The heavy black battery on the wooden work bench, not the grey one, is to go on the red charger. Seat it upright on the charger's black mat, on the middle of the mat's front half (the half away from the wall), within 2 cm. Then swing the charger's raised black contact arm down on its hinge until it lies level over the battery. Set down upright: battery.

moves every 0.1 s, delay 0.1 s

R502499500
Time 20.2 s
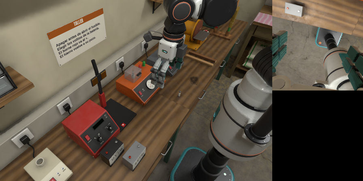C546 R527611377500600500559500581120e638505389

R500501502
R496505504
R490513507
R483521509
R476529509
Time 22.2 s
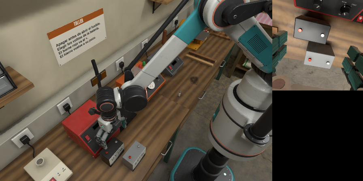C546 R470690355501600500559499581120e552549372

R496528495
R500518498
R501508500
R501501500
hold
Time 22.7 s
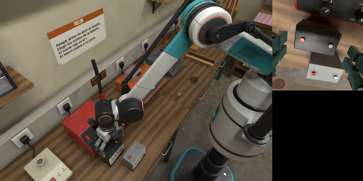C546 R469700354500600500559500581120e547557370

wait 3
R502497500
hold
R502497501
R502498501
hold
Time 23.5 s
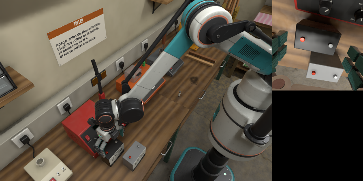C546 R469700354500600500559500581120e548557371

hold
R501504500
R501511499
R501521499
R501529499
R501530500
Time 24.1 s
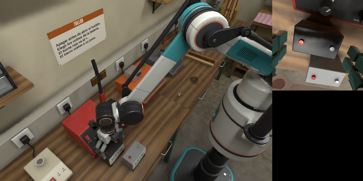C546 R469707354500600500559500581120e544564370

R502526500
R502518500
R502511500
R501504500
R501500500
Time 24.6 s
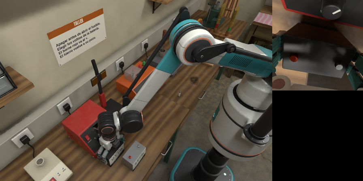C546 R469719354500600500559500581120e541572369

hold
R501498500500500500460
R501498500500500500460
R501498500500500500460
R502498501500500500460
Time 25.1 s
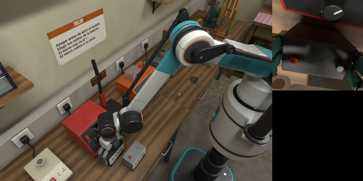C546 R469719354500600500559500581110e540572369

R502498501500500501490
R502498501500500501490
R502497501500500500490
R502493501
R501486500
R501477500
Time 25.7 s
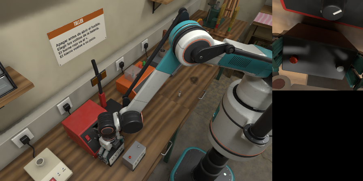C546 R468719354500600500559500580109e541571369

R503469500
R503460501
R502464500
R501476500
R501486500
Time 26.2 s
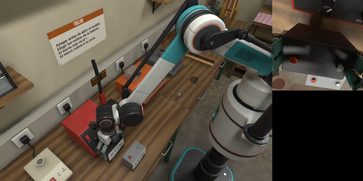C546 R469705354500600500559500581109e546560370

hold
hold
hold
R505492504
R510492509
R516492517
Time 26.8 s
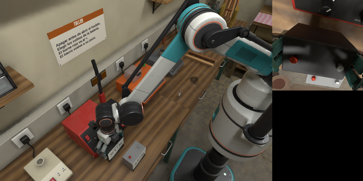C546 R470705355500600500559500581109e546559371

R522492524
R527491531
R530492535500500500500
R532492536
R532492536
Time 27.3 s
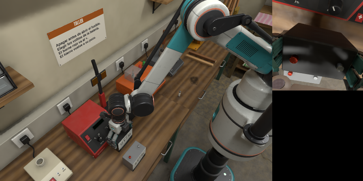C546 R483705370500600500559501581109e549552380

R531492536
R528493538
R520493542
R510493544
R494494543
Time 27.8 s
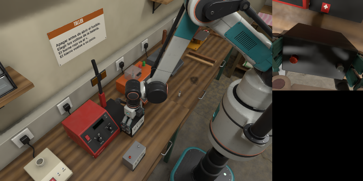C546 R496705392500600500559500581109e551549393

R479495539
R469495533
R465496529
R469502524
R475509519
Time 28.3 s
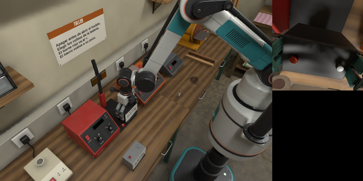C546 R482707411501600500559500581109e547557403

R486512511
R496511503
R501506499
R501501499
hold
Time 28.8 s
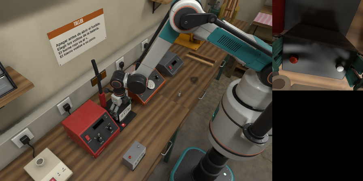C546 R477716415500600500559500581109e543565404

hold
R501500500500499500510
R501500500500499500508
hold
hold
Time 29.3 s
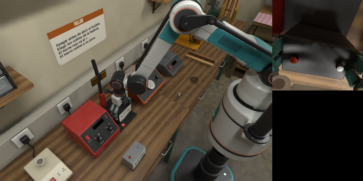C546 R477716415500600500559500581115e542566404

R501500500500500501500
hold
R502495500
R502488500
R501478500
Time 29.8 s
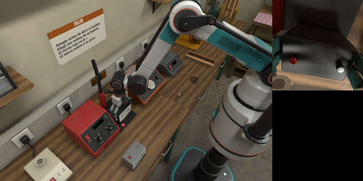C546 R477716415500600500559500581118e543564404

R501467501
R501456501501500501500
R500447501503500504500
R497441503505500507483
R492440506506500509500
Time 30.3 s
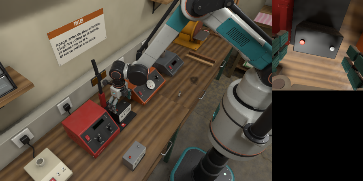C546 R476693416496600503559500581118e555545401

R486441509507500510463
R481442513507500510500
R478444515507500510475
R475446517507500510500
R471450520508500511485
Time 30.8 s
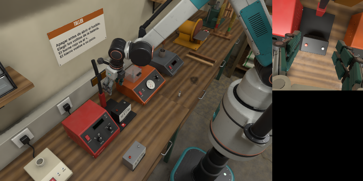C546 R466662422479597515559500581062e570529399

R468457523507501510500
R468468524506501508500
R471479522504500506500
R478487517
R486492512501500502500
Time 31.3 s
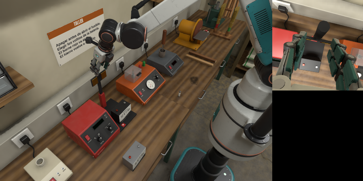C546 R449645433467591524559500580055e571528400

R494495507
R499497503501500501500
hold
hold
R501498501500500500460
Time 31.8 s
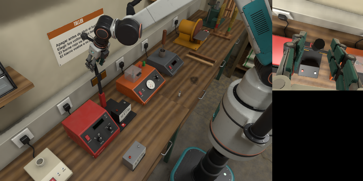C546 R446643435466591525559500580055e570529401

R502498501500500500460
R502498500500500501460
R502498500500500501466
hold
hold
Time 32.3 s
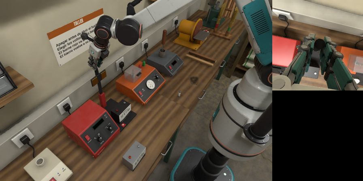C546 R446643435466591525559500580019e570529401

R504498499
R508498496500500499500
R515499491
R522500486499500499500
R529503481498500498500
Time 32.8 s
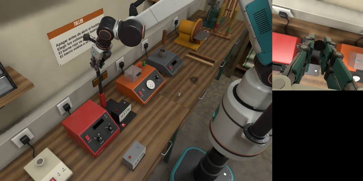C546 R451643431466591525559500580019e573526399

R535507476498500497500
R538511474498500497500
R537515474498500497500
R536519475498500497500
R535523476498500497500
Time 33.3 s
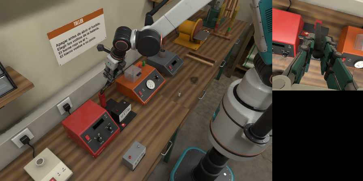C546 R470652418470593522559500580019e580521395

R533527478498500497500
R531530479498500496500
R529532481498500496500
R526535483497500497500
R524538485497500496500
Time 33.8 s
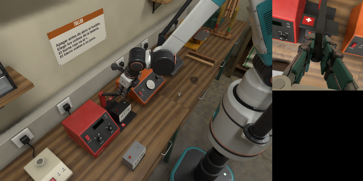C546 R485671407473594519559500580019e573526391

R521539487498500496500
R517538490498500496500
R514534493497500496500
R511526495
R509518496498500497500
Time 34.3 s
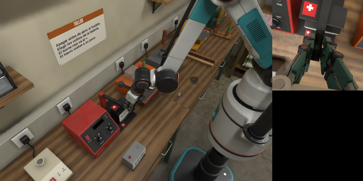C546 R491691402476596517559500580020e559538390

R508512497
R507509497
R507505497
hold
hold
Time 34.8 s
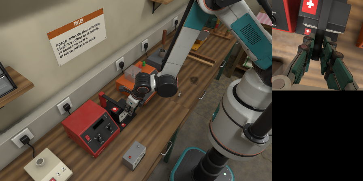C546 R491696402476596517559500580020e556542390

R506501498498500497500
hold
hold
R505501499499500498525
hold
hold
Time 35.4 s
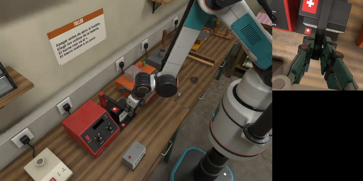C546 R492696402477596516559501580021e556542390

hold
R500499500
hold
R502496500
R504491499
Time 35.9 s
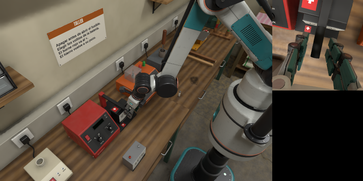C546 R492697401479596516559500580045e556542390

R506483497500500500508
R508474495
R510466493500500500530
R512460492
R513459492500500500540
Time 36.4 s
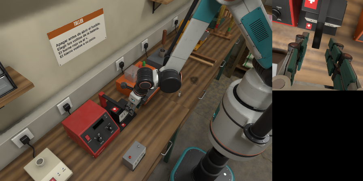C546 R496684399479597516559500580045e568529389

R512463493500500500540
R508472495500500501540
R505481497500500501530
R503489498
hold
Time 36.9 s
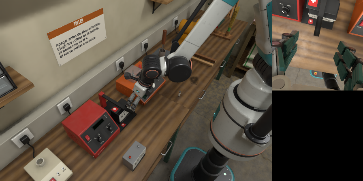C546 R500668396479597516559500580090e581520387

R502498500
hold
hold
hold
hold
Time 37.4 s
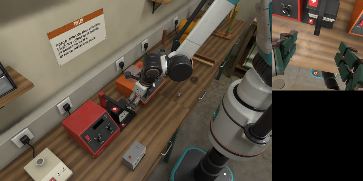C546 R501668395479597516559500580090e582520387

hold
hold
hold
